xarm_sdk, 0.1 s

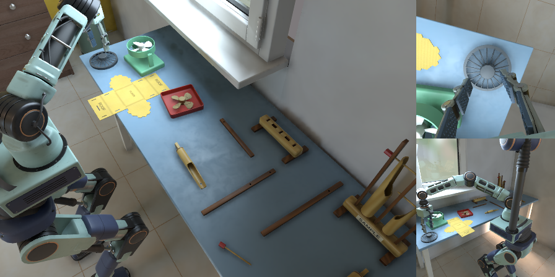R 440 494 813, 1 0 -100, -41 91 0, 60. Base. Camera 66 -737 1632, 39 49 -78, 78 -62 0
arm.set_servo_cartesian([439.6, 494.2, 812.6, -179.9, 0.4, -156.0])
arm.set_gripper_position(368)
base.move(0.0, 0.0, 0.0)

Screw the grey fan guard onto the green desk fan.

arm.set_servo_cartesian([436.5, 496.7, 795.6, -179.9, 0.4, -154.2])
base.move(-0.1, -0.1, 0.0)
